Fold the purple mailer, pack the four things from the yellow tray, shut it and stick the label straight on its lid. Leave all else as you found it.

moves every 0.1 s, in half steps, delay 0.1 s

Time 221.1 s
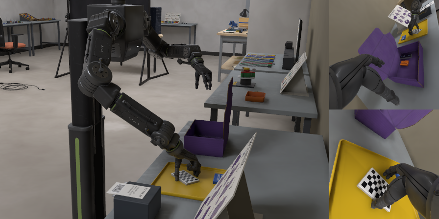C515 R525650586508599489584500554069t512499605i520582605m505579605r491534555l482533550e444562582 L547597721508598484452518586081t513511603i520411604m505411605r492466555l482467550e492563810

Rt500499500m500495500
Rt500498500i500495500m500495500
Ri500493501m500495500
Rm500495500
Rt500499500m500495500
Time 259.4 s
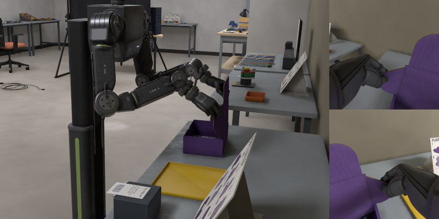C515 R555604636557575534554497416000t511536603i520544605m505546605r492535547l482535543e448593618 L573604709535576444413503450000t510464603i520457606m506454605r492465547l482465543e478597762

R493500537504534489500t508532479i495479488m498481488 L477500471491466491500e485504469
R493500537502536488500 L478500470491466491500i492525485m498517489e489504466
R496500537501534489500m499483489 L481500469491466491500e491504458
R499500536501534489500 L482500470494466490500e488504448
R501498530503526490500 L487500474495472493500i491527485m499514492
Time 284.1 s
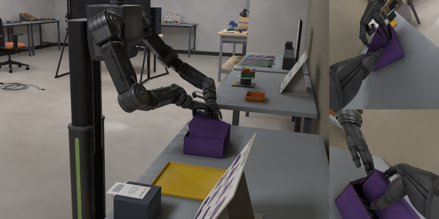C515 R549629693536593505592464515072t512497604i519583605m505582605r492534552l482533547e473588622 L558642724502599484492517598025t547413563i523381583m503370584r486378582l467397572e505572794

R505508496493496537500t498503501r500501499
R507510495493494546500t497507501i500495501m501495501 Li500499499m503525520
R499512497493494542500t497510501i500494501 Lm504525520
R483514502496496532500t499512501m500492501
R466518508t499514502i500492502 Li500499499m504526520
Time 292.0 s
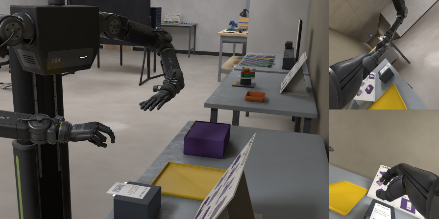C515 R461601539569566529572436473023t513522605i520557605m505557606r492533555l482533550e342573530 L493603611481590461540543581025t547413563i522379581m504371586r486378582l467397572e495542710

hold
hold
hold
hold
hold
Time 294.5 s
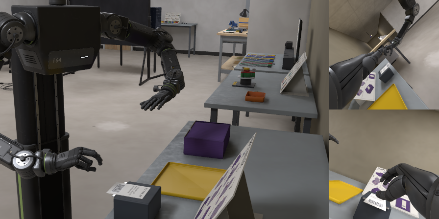C515 R453620532583550524555419478023t513522605i520557605m505557606r492533555l482533550e344588554 L493603612481590461540543581025t547413563i522379581m504371586r486378582l467397572e495542710

R562566484494500485500
R563534482
R553514483
R533504491500500500500
hold
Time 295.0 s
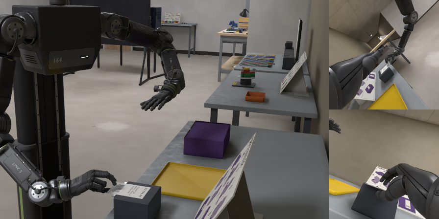C515 R465633529589541523545413481023t513522605i520557605m505557606r492533555l482533550e366595555 L493603612481590461540543581025t547413563i522379581m504371586r486378582l467397572e495542710

hold
hold
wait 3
R496500498 L498498499
hold
hold
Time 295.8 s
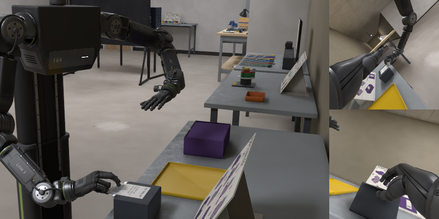C515 R467634528588541523545413481023t513522605i520557605m505557606r492533555l482533550e368595554 L493603612481590461540543581025t547413563i522379581m504371586r486378582l467397572e495542710

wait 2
Rt500506500i500495500m500494500
hold
Rt500506500i500495500m500494500
Rt500506500i500495500m500494500
Rt500506500i500495500m500494500
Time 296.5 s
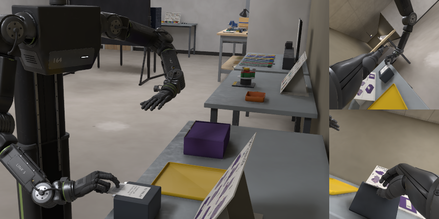C515 R467634528588541523545413481012t513527605i520552605m505552606r492533555l482533550e368595554 L493603612481590461540543581025t547413563i522379581m504371586r486378582l467397572e495542710

Rt500506500i500495500m500494500
Rt500506500i500494500m500494500
Rt500501499i500494500m500499499
Rt500504499i500497500m500496498
Rt501509496i499498498m499493496r500501499
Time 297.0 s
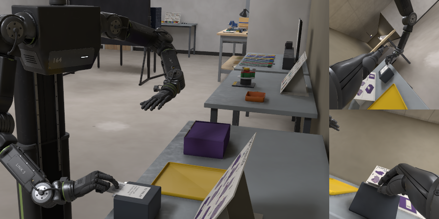C515 R466634528588541523545413481001t513533605i520545606m506547607r492533555l482533550e368595554 L493603612481590461540543581025t547413563i522379581m504371586r486378582l467397572e495542710

Rt501514495i499497497m499491496r500500498l501500498
Rt502517493i498495497m499490495r500500497
R498492499t501515494m499489495
R502476496r500500498l501500498
R507454495r500500498
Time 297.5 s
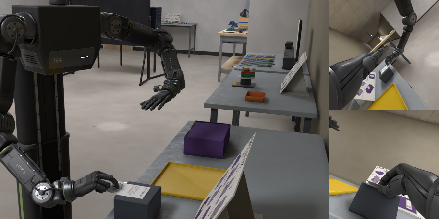C515 R467633528588541523545413481000t513535604i519544604m506546606r492534553l483533548e368595554 L493603612481590461540543581025t547413563i522379581m504371586r486378582l467397572e495542710

R513432493r500500498l500500498
R513414493500500500500m498492496r500500498l500500498
R512406495r500500498
R499404506500504500500e454490497
R486408522500508500500i499493497m500493496r500501498l500501499
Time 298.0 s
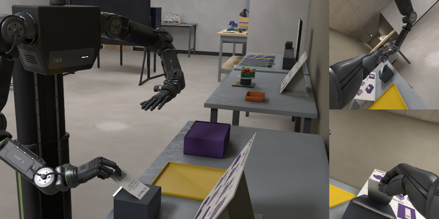C515 R469620527588542523546413481000t512536604i519544605m505544606r492533550l483533545e361593552 L493603612481590461540543581025t547413563i522379581m504371586r486378582l467397572e495542710

R468422542501516498500
R455438560499520497500
R444454572499524497500
R440462576499526497500t501513495i499494497r499501499l500501499
R449472563501524498500
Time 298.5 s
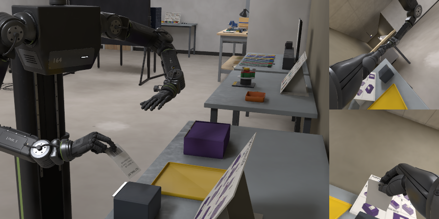C515 R464605535590542513544413476000t513536604i519544605m506544606r492534548l482534544e347592560 L493603612481590461540543581025t547413563i522379581m504371586r486378582l467397572e495542710

R467484539
hold
Rt500510496i499495498m499494496r500501499
Rt500508497i499496499m499495497
hold
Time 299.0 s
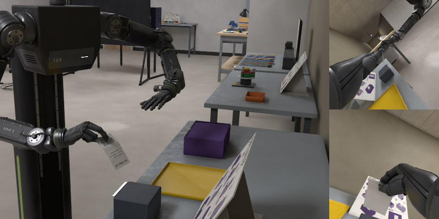C515 R457601543591542504541413472000t513536604i520544604m505544605r491535547l482535543e341591574 L493603612481590461540544581025t547413563i522379581m504371586r486378582l467397572e495542710

hold
B500504502
B499512505
L499500502 B498522508
B497531511
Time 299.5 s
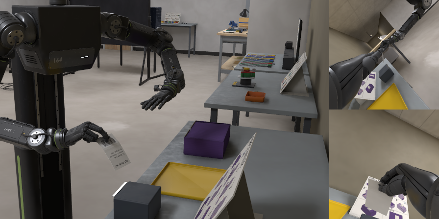C515 R458601544591541505541413471000t513536604i519545605m505544605r492536547l482535543e342591575 L494603613481590461540543581025t547413563i522379581m504371586r486378582l467397572e496542712

B496539514
B495546517
B494552519
B494557521
B493561523
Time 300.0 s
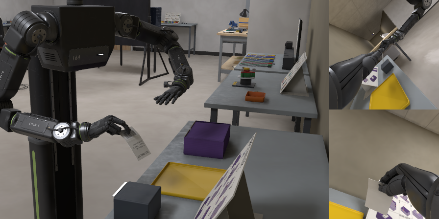C515 R475601566591541509542413474000t513536604i519545605m505544605r492536547l482535543e357591590 L506603636483590460535543583025t547413563i522379581m504371586r486378582l467397572e503542735

B493564524
B492565524
B493564524
B493563524
B493560523
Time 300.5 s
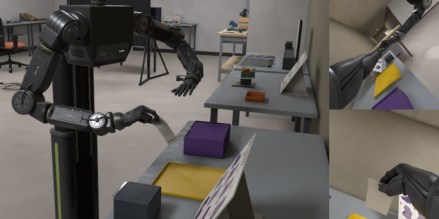C515 R498601601589542517545413478000t513536604i519545605m505544605r492536547l482535543e378591614 L523603673486590459528544585025t547413563i522379581m504371586r486378582l467397572e511542771

B493556521
B495550519
B496544516
B496537513
B497529510
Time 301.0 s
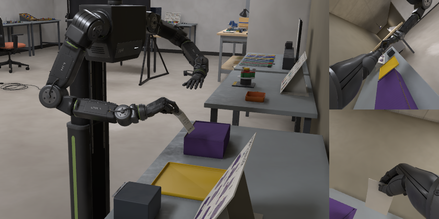C515 R515601632588542523546413481000t513536604i519545605m505544605r492536547l482535543e395591636 L535603706489590458522544587025t547413563i522379581m504371586r486378582l467397572e516542802

B498519508
B499510504
R496500495t499508497i499495498m500495498
hold
hold
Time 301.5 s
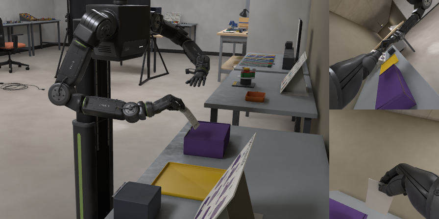C515 R520601642587542525546413482000t512536604i519545605m505544605r492536547l482535543e399591644 L538603717490590457520544588025t547413563i522379581m504371586r486378582l467397572e517542813

hold
hold
hold
hold
hold
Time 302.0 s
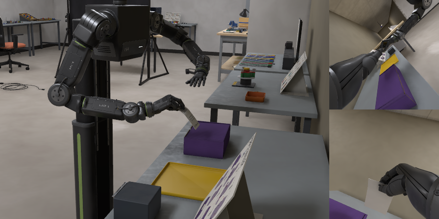C515 R520601641587542525546413482000t512536604i519545605m505544606r492536547l482535543e399591644 L538603716490590458520544588025t547413563i522379581m504371586r486378582l467397572e517542813

R527508531 L515512490503500499500
R557516563500498500500 L532524483505498498500
R582522591500496500500 L547536480507498499500
R590524598500496500500t499509497i499495498m499494497 L553538479508496498500
R589524599500496500500t499511496i499494497m499493496 L553538479508496498500
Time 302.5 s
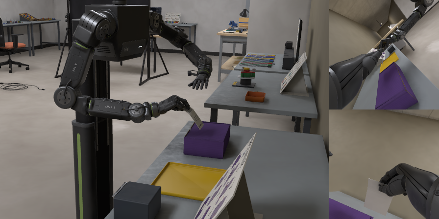C515 R527603649587541526546413482000t512536604i519544605m505544606r492536547l482535543e406594648 L542607714491591460520541589025t547413563i522379581m504371586r486378582l467397572e518548810

R586526597500496500500t500513495 L551538478508496498500
R575534587500496500500 L549536477508498498500
R562542573502496501500 L549536477509498496500
R540548547 L549538477511498497500
R518548526e534502512 L551538478511496497500
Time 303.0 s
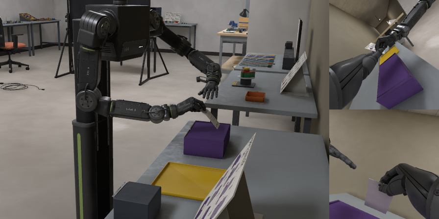C515 R545610669587541528546413483000t512536604i520544604m505544605r492536547l482535543e424599660 L554615710492593465519536591025t547413563i522379581m504371586r486378582l467397572e522558801

R495544509e511500497 L549538477508496498500
R481538505t499508497i499496498m500495497e498500495 L549536477508496498500
R475534504 L549536477508496498500
R477532505 L550536480509496496500
R479534505 L550538480509496496500
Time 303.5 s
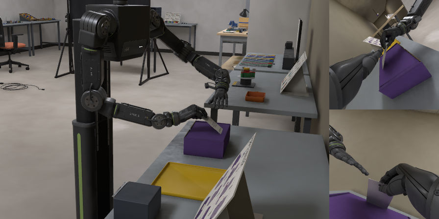C515 R546619672586541529547413483000t512536604i519545604m505544605r492536547l482535543e427599662 L565624705494595471517530594025t547413563i522379581m504371586r486378582l467397572e527565791

R482536504e500502496 L551538478509498496500
R483536502e504502493 L551538478509498496500
R486536501 L548534479508498498500
R488526500 L534524484
L516512491504498497500
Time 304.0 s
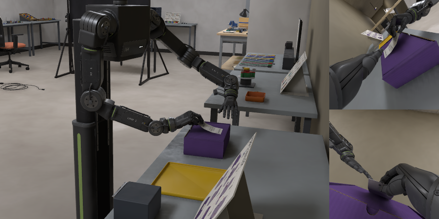C515 R542627673586541529547413483000t512536604i519545604m505544605r492536547l482535543e427599662 L576632701496597476516524596025t547413563i522379581m504371586r486378582l467397572e532570778

hold
hold
hold
hold
L464506478
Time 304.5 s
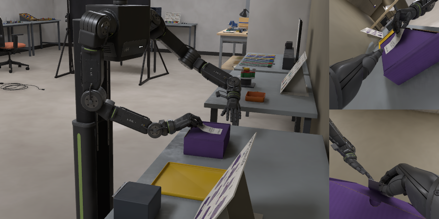C515 R542629673586541529547413483000t511536604i519544604m505545605r492536547l482535543e427599662 L579634700497597478515522596025t547413563i522379581m504371586r486378582l467397572e533570775

L432514458
L403522440
L401524439
L428530456
L461538476
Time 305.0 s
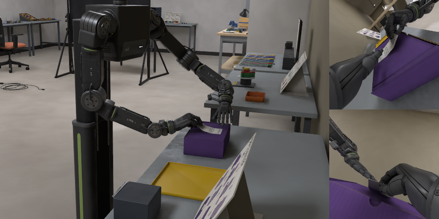C515 R542629673586541529547413483000t511536604i519544604m505545605r492536547l482535543e427599662 L566637692497598478515522596025t547413563i522379581m504371586r486378582l467397572e530572777

L486540492
L494536499
L497524501r500500499
Rt501509497i499496499m500494497 Lm499503503r499502502
Rt502511496i499495499m500494497 L497512501m499504505
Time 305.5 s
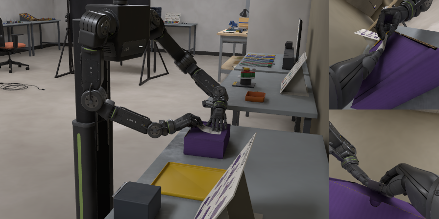C515 R542629674586541529547413483000t511535604i519544604m505544605r492536547l482535543e428599662 L562644689497597476515524596027t546412562i522377579m504368581r485376579l467397572e528576774

Rt502513495m500493497 Li500503504m499505506r499502503
Rt502514495i499494498 Li501504504r499503503
Li501504505r500504505
Rt501507498i500497499m499497498 Li501505505m499506507
Rt500499500i499500500m499500500 Lm499506507
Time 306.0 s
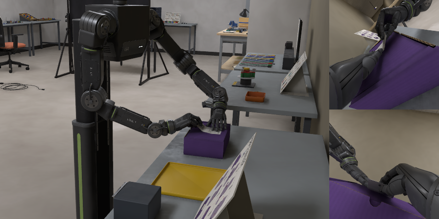C515 R542629674586541529547413483000t511535604i519544605m506544605r492536547l482535543e428599662 L562644689497597475515525596027t546412562i522377578m504367581r485376578l467397572e527577774

Ri500501500m500501500 Li501505506m499507508r499505506
Rt500498500i500502500m500502500 Li501504505r499505506
Rt500498500i500503500m500503500 Lt501501501m499507508r500506507
Rt500497500i500504500m500503500 Li501506506m499507508r500506507
Rt501495500i500504500m500505500r500500502l500500501 Lt501500500i501506507m499508509r500507508
